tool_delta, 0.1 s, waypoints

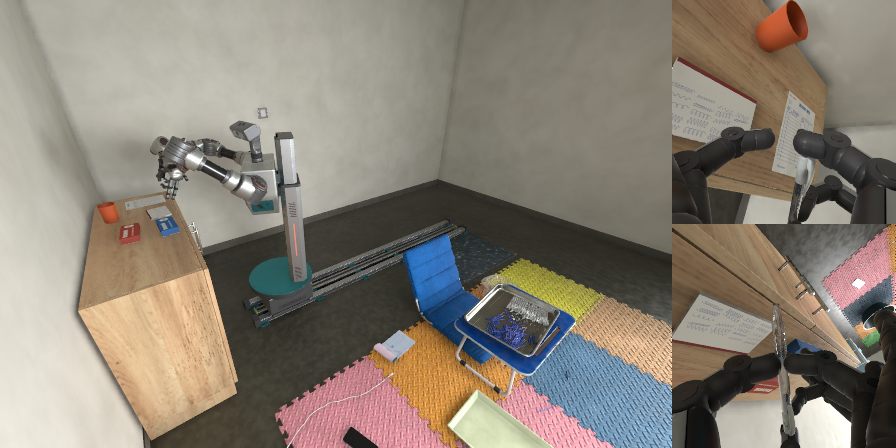R -961 554 1619, 27 84 -47, 95 -31 1, 1, tips 0 -11 129, 23 78 145, 0 7 131, -23 78 145. L -975 527 1527, -85 50 -14, -51 -74 45, 13, tips 0 16 129, 23 -102 129, 0 -14 131, -23 -103 129. Base. Camera 1501, -1 46 89, 100 2 0

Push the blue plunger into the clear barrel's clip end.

R498500500500500500499t500511492i500501499m500480485r500501500 L497500500500500500501t500501500i500500500m500501500r500500500 B500500500
